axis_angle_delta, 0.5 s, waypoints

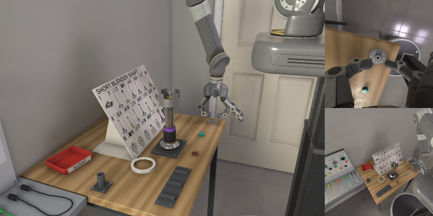R 319 -271 811, 0 0 -100, -99 -15 0, 28, tips 0 -27 157, 30 125 157, 0 24 160, -30 124 157. Base. Camera 142 885 1326, 33 -86 -38, -94 -35 -1

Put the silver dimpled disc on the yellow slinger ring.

position: 0.1 -0.1 -2.1; rotation: -0.12 0.04 -0.99 4.7; gripper: 2.7; thumb: 0.0 0.0 0.0; index: 0.0 0.0 0.0; middle: 0.0 0.0 0.0; ring: 0.0 0.0 0.0
base: 0.0 0.0 0.0
